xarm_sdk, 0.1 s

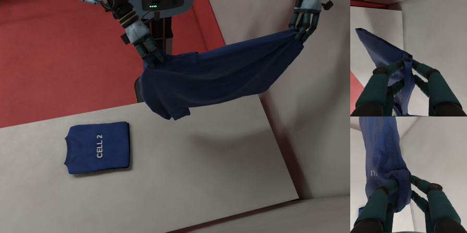R 526 -110 701, 66 42 -62, 73 -17 66, 0, tips 18 -8 132, 19 7 133, -19 7 132, -19 -5 132. L 523 415 701, 68 -25 -69, 71 0 70, 0, tips 19 5 132, 19 -10 132, -19 1 129, -19 14 130. Base. Camera 989 -185 1362, -36 13 -93, 22 97 5
right.set_servo_cartesian([525.7, -110.0, 700.8, 133.1, -24.8, 101.1])
right.set_gripper_position(0)
right.move_thumb(17.6, -8.3, 132.0)
right.move_index(18.6, 7.2, 132.6)
right.move_middle(-18.6, 7.4, 132.3)
right.move_ring(-18.6, -4.6, 131.8)
left.set_servo_cartesian([523.3, 414.6, 701.2, 134.5, 10.2, 80.0])
left.set_gripper_position(0)
left.move_thumb(18.6, 4.9, 132.0)
left.move_index(18.6, -9.7, 132.4)
left.move_middle(-18.6, 0.5, 128.6)
left.move_ring(-18.6, 13.6, 129.7)
base.move(0.0, 0.0, 0.0)

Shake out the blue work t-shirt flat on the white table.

right.set_servo_cartesian([525.7, -109.6, 700.9, 133.3, -24.7, 101.0])
right.move_thumb(18.6, 19.4, 114.2)
right.move_index(18.6, -32.3, 102.8)
right.move_middle(-18.6, -30.4, 103.3)
right.move_ring(-18.6, 31.8, 102.7)
left.set_servo_cartesian([523.5, 415.0, 701.4, 134.4, 10.2, 80.0])
left.move_thumb(18.5, -22.3, 114.8)
left.move_index(18.6, 29.7, 103.6)
left.move_middle(-18.6, 28.9, 105.5)
left.move_ring(-18.6, -17.6, 110.7)
base.move(0.0, 0.1, 0.0)
